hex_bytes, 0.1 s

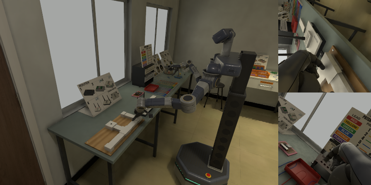R 370 552 1779, -53 85 -4, -85 -52 10, 38, tips 15 11 124, 15 83 125, 6 44 74, -10 41 66, -22 39 60. L -7 714 1080, -50 85 15, -47 -12 -87, 38, tips 15 -10 124, 13 -82 125, 6 -44 74, -10 -40 66, -22 -40 59. Base. Camera 1530, 1 41 91, 100 -3 0

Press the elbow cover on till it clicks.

8008008008008008009B18008008008008008008008008008008008008008008008177F98248008008009B0800800800800800800800800800800800800800800800800800800
